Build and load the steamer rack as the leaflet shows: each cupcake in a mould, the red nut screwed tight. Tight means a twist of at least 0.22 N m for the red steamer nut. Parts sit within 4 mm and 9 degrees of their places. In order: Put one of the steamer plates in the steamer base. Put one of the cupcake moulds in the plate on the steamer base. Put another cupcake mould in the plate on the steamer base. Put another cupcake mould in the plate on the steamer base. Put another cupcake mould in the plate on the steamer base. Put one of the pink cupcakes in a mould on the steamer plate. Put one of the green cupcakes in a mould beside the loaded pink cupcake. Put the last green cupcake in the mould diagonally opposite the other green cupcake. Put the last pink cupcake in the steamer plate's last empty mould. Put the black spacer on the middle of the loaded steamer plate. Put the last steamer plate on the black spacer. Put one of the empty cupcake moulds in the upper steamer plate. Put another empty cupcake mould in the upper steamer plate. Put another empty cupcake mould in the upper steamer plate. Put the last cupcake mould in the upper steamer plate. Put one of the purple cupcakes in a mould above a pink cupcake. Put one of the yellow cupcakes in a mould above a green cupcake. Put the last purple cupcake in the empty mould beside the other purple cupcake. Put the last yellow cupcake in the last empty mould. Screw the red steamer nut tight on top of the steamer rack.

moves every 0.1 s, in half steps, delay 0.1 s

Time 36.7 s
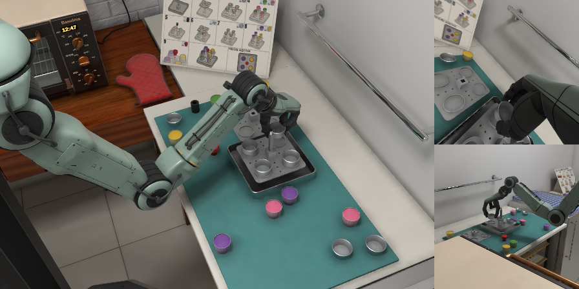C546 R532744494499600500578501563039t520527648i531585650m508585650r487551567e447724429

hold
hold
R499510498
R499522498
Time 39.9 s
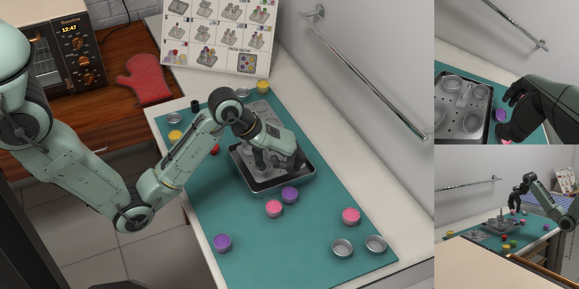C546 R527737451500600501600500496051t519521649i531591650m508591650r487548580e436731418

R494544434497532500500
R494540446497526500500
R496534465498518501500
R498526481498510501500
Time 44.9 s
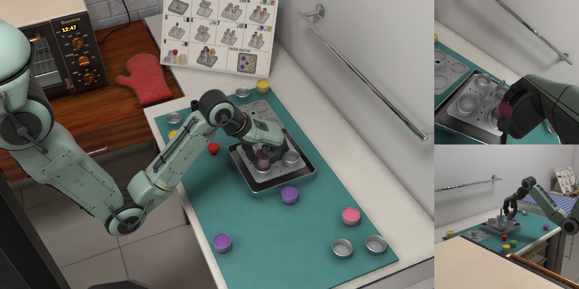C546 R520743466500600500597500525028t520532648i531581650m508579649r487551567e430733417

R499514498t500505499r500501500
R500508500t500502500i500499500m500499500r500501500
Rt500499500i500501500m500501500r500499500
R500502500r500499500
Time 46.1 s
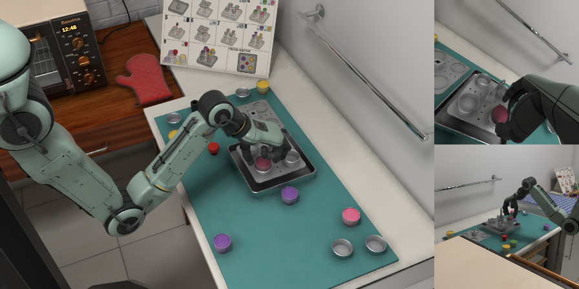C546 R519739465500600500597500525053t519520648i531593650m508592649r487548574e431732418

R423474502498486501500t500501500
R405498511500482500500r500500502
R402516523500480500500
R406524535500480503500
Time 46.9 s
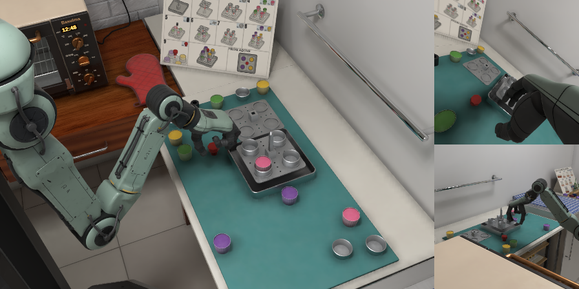C546 R484739476501600499588500547051t519521648i531591650m508591650r487548579e413736410

R422528553501482502500
R433528547501484502500
R448528538501488502500
R466526524501492502500
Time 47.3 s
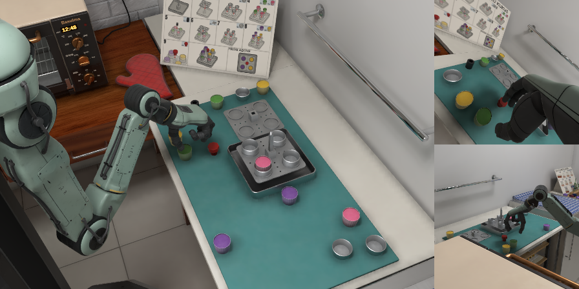C546 R467745488501600499582499558051t519521648i531591650m508591650r487548579e408737407

R481520512501496502500
R492512503
R498504501
hold
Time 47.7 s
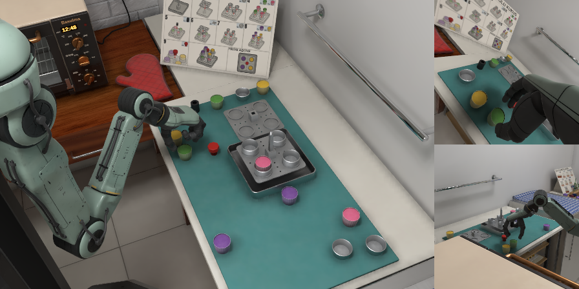C546 R462749491501600499579500561051t519521648i531591650m508591650r487548579e407737405

hold
R500512500
R498526501
R498534501
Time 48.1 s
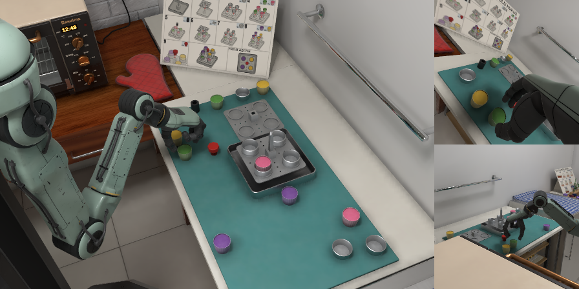C546 R462751491500600500579500561051t519521648i531591650m508591650r487548579e406737404

R500534500501500502500
R500526497
R499516498
hold
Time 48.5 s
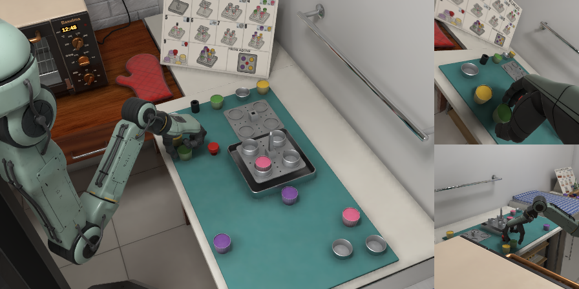C546 R462758491499600500579501561051t519521648i531591650m508591650r487548579e405737401

R500502500
Rt500501500i500498500m500498500
Rt500505500i500495500m500494500
Rt500508500i500492500m500491500
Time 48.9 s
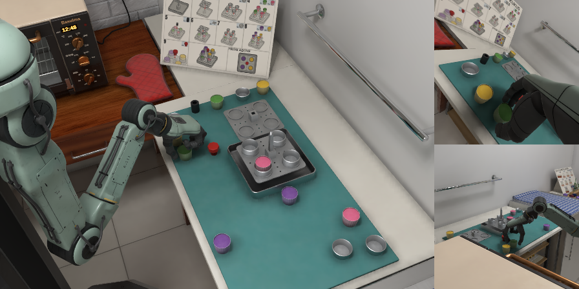C546 R462758491500600500579500561050t519521648i531590650m508590650r487548579e404737401

Rt500511500i500490500m500489500
Rt500511500i500489500m500489499
Rt500499500i499498500m500498499
R500500500t501504499m500498498
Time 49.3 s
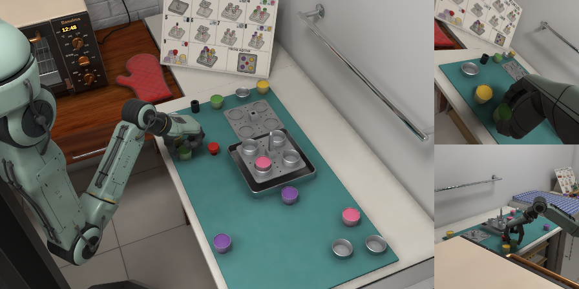C546 R462758491500600500579500561035t519527649i532581651m508581651r487548579e404737401

Rt501508498i499499499m500497498r500500497
R500498500t501510498r500500496
R500490500t500510498i500495499m500495499
R501480502500498500500r500500497
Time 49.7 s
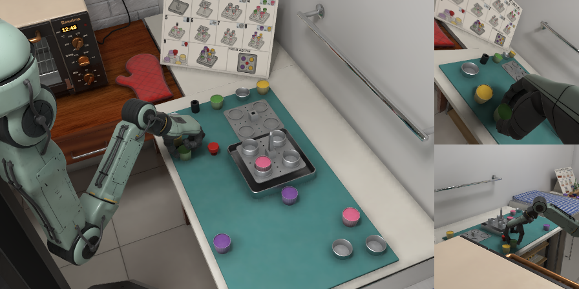C546 R462757491500600500579500561034t520529648i531582650m508581650r487548576e405737401

R507464499m500494499r500500497
R519450498500496500500r500500497
R542446495500488500500r500501497
R566448494500482500500r500501497
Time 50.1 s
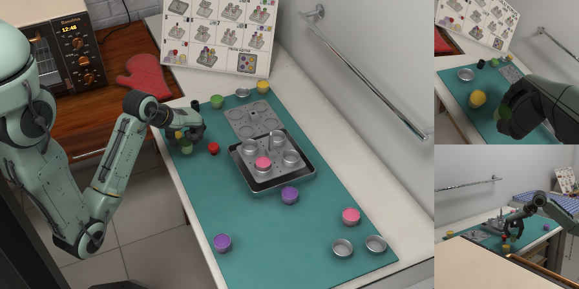C546 R465749491500600500577500564032t519530648i531580650m509580650r487548573e407737405

R582458492500480500500
R589468491497478500500r500501497
R592474492499476498500
R594480490500476500500
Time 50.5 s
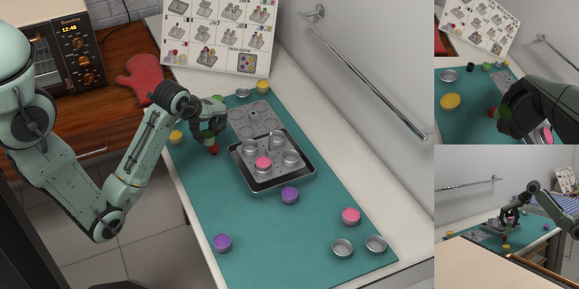C546 R486740489500600500564500577031t519530648i531580650m509580650r487550569e421735417

R593484489500478500500t501508498i499496499m499495498r500502499
R588486490500478500500
R575492492502480499500
R561498493500484497500
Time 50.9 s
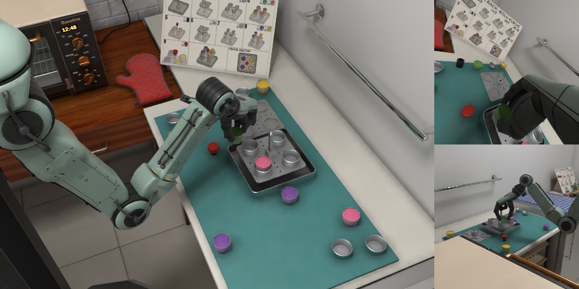C546 R504737487499600500551501586030t520531648i530580650m508579650r487552568e434731421

R539506495500490497500
R519510498
R507506499500500500500
Rt500508499m500496499
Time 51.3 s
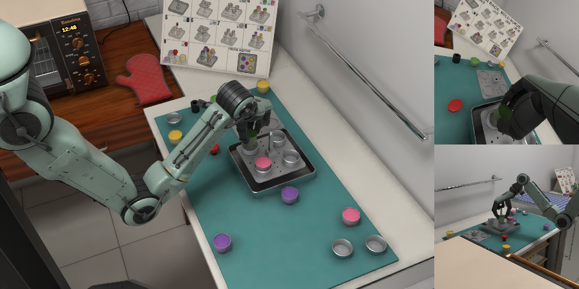C546 R512739486500600500545500589030t520531648i530580650m508579650r487552568e440729422

R500500500
hold
R500502500
R500512500t499507499
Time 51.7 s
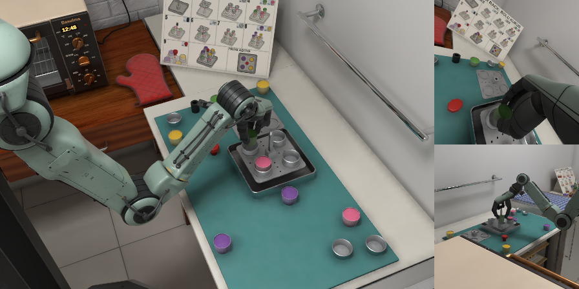C546 R512739486500600500545500589030t520531648i530580650m508579650r487552568e440729422

R500522500t499506499
R500528500i500497500
R500526500502498499500t500505499i500498500m500497499
R500520500r500499501
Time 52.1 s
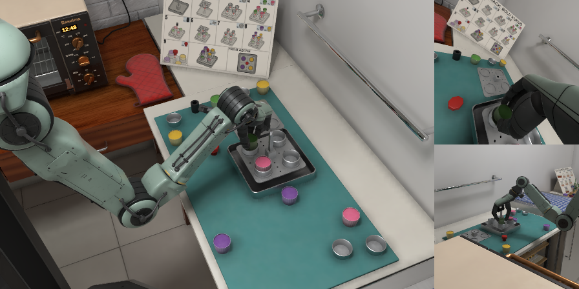C546 R512744486500600500544500590030t519531648i530580650m508579650r487552568e438730420

R499514498500500500500t500503499i500499499m500498499
R500508500t500501500i500499500m500499500r499500500
R500504500t500501500i500501500m500501500r500501499
Rt501500500
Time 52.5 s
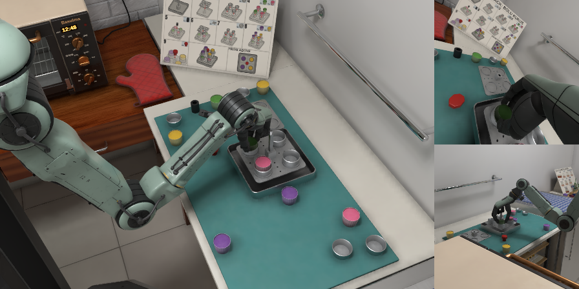C546 R512746486500600500544500590032t519529649i531580650m508579650r486551568e437730420

Rt500500499i500501500
R500500500t500499500i500501500m500502500
R500496500t500497500i500503500m500504500
R500486500t500494500i500507500m500510500r500498504
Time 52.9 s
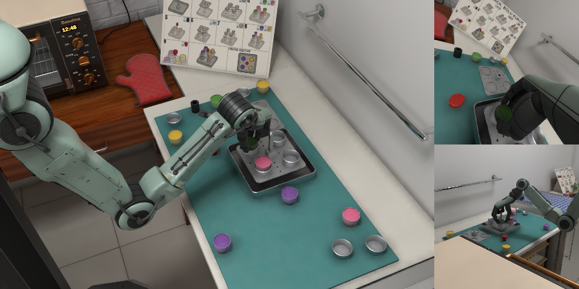C546 R512746486500600500544500590035t519528648i531581650m508581650r487552567e437730420

R500476503t500491500i500510500m500511500r500497507
R495466514500502500500i500509500m500509500r500497508
R488462530500504500500t501501500i500501500m500499500r500499507
R477472558500506500500t501501500i500501500m500499500r500499505
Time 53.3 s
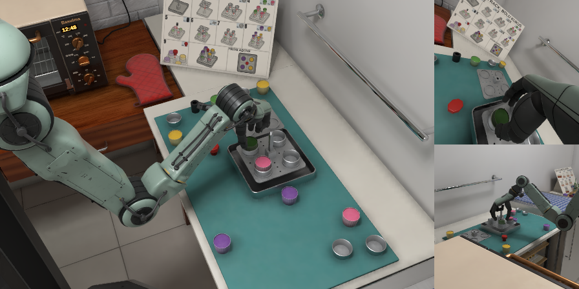C546 R511740488500600500546500589054t519519648i531592650m508593650r487549575e439730421

R466488580498510501500i500499500
R460502589500510500500r500500502
R460510592502510499500
R462514591500510500500
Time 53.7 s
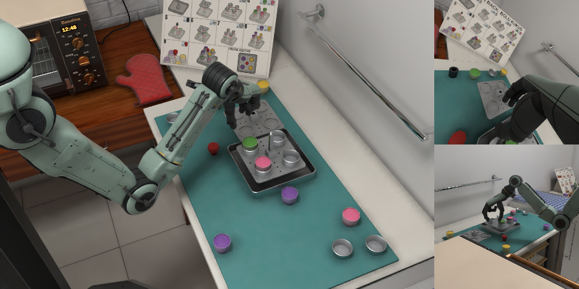C546 R503738506500600500552500586051t520521648i531591650m508591650r487548579e438728429

R463514592500512500500
R461516593502512499500
R460516592502510499500
R462518588502510499500
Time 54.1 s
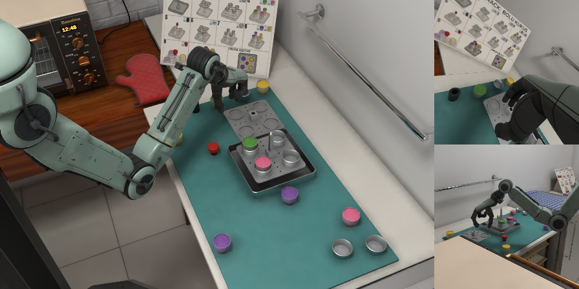C546 R495742527499600499559501581051t520521648i531591650m508591650r487549579e435725439

R465518585502510499500
R468520573502508499500
R474522558502506499500
R485522537503504500500
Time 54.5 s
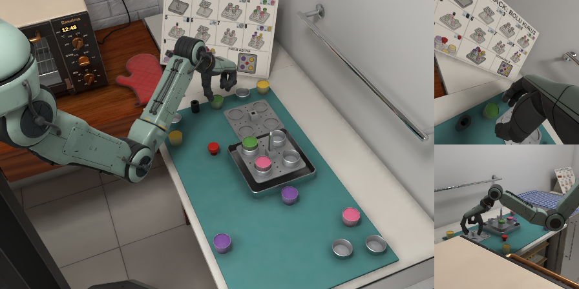C546 R487747546500600499565501576051t520521648i531591650m508591650r487549579e432721450

R493518518503502500500
R499510506502502499500
hold
R499500498
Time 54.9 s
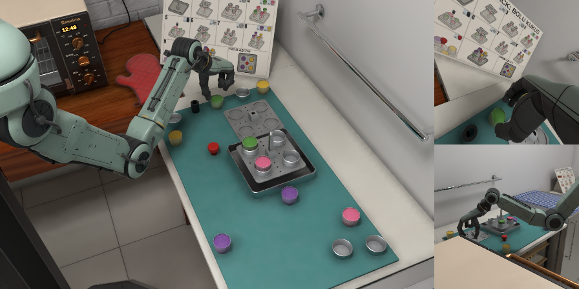C546 R486749548500600499566501575051t520521648i531591650m508591650r487549579e432721451

hold
R500502500
R502512499
R502524499
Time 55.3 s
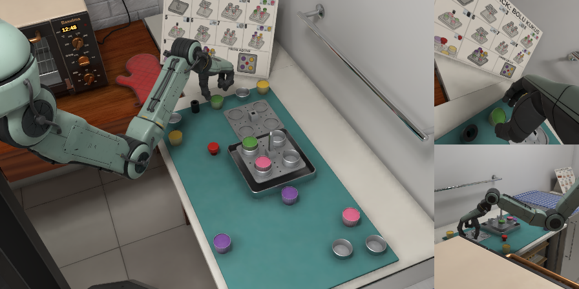C546 R486750548500600500566500575051t520521648i531591650m508591650r487549579e431721451

R500534500
R500534500
R500526500
R500516500
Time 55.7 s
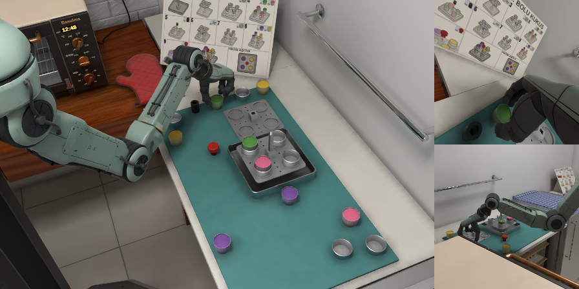C546 R486757548500600499566501575051t520521648i531591650m508591650r487549579e431722450

hold
hold
Rt500501500i500498500m500498500
Rt500505500i500494500m500495500
Rt500508500i500491500m500492500
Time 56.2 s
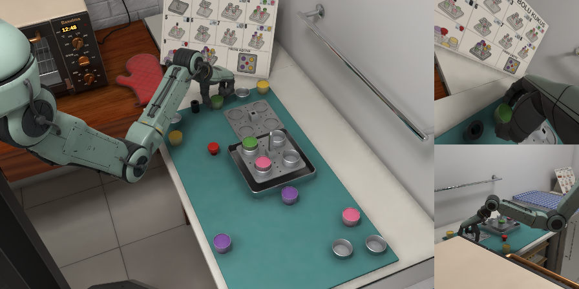C546 R486758548500600500566500575050t520521648i531590650m508590650r487549579e430722449

Rt500511500i500490500m500490500
Rt500510500i500489500m500489500
Rt500499500i500499500m500500499
Rt500504499i499498499m500500499r500500499
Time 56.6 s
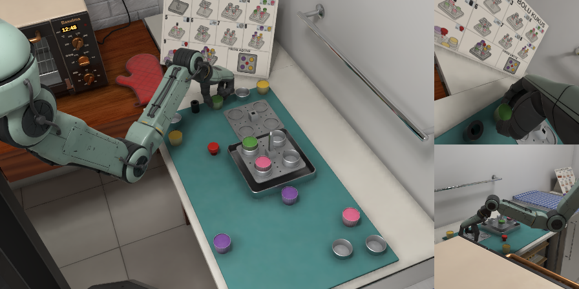C546 R486758548500600500566500575036t519527649i531581651m508582651r487549579e430722449

Rt501509498i499498498m500499498r500500496
hold
R500490500t501509498i500494499m500495499r500500496
R503478498r500500497
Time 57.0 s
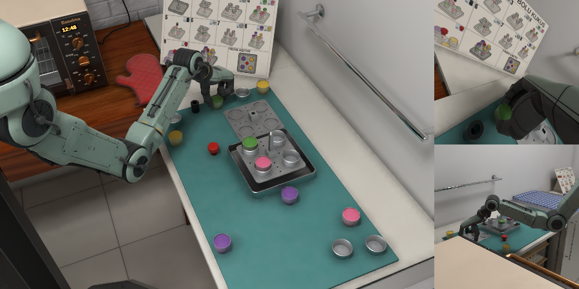C546 R486758548500600499566500575035t520529649i531582650m508583649r487549576e430722449

R519466485r500500497
R537462469r500501497
R555464457r500501497
R568466447
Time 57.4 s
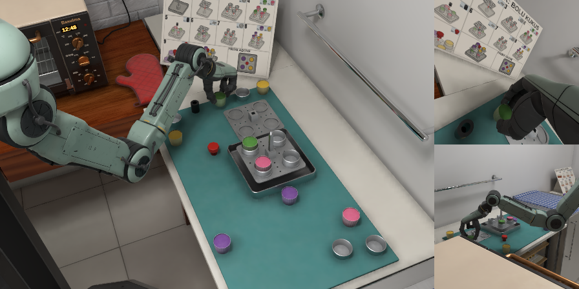C546 R490752545500600500566500575033t520529648i531580650m509581650r487549573e432722449

R576468441r500501497
R576470438
R576472438
R577472440t501508499i499495499m499496499r500501498
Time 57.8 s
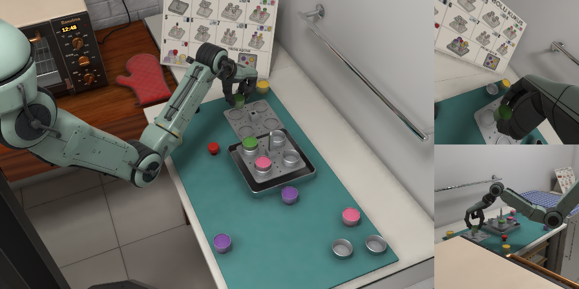C546 R508744530500600500566500575032t520530648i531580650m508581649r487551569e442721444

R577472440
R576470438
R573472434500502500500
R566472428
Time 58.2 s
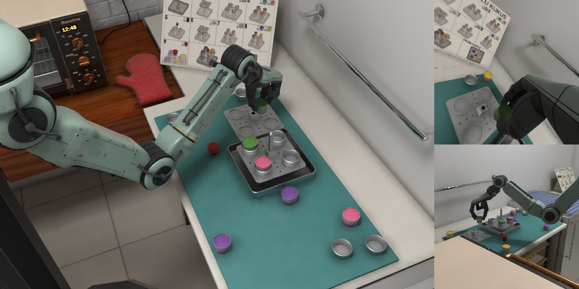C546 R525737516500600500566500575031t520530648i531579650m508580649r487551567e451718440

R558470422
R549470416
R536472409
R522476404
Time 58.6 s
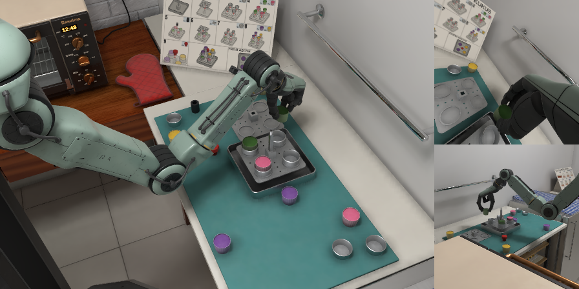C546 R537731498500600500566500575030t520530648i531579650m508580649r487551567e458717432

R514490403
R509506410t500506499m500498500
R506530432i500496499
R502546458
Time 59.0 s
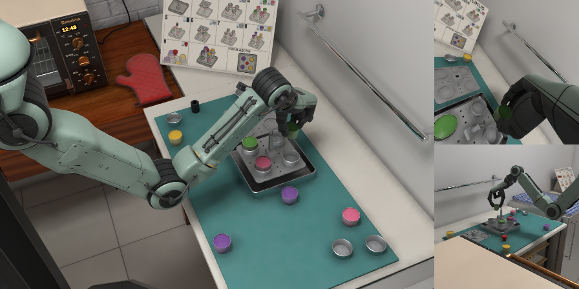C546 R540730478500600501566499575030t520530648i531579650m508580650r487551567e457721423

R501542482i500497499
R501530494t500505499r500500501
R500516500t500504499
Rm500498499r500500502
